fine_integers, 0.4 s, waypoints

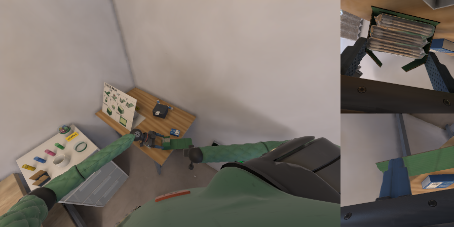R 406 -295 892, 47 -16 -87, 33 94 0, 0. L 543 -134 903, -29 -80 -53, 94 -34 0, 86. Base. Camera 132 -33 1700, 62 -25 -75, -38 -93 0
40634,-29479,89151,4398,25873,-1155,0,54260,-13428,90342,19236,13473,-10707,8621,0,0,0

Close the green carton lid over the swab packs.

40665,-29513,88013,4399,25877,-1158,3600,54294,-13471,91764,19036,13283,-10865,8039,9,12,1
